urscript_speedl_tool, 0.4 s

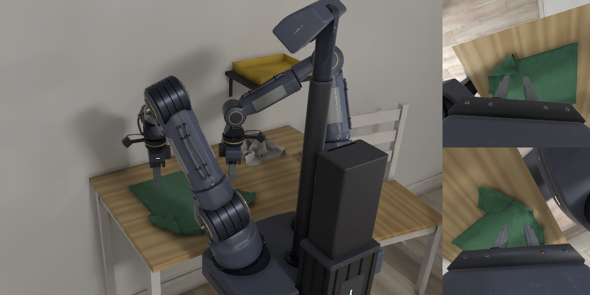R 50 833 1382, 0 100 0, 2 0 -100, 31. L -190 833 1354, 0 100 0, -20 0 98, 29. Base. Camera 985, 1 47 88, 100 -2 0

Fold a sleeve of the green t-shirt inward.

speedl(in_tool([-0.061, -0.003, 0.005, 0.00, 0.00, 0.34]), a=5) # right
rq_move(182) # right
speedl(in_tool([0.042, 0.079, 0.007, 0.01, -0.04, -0.62]), a=5) # left
rq_move(187) # left
set_base([0.000, 0.000, 0.000])
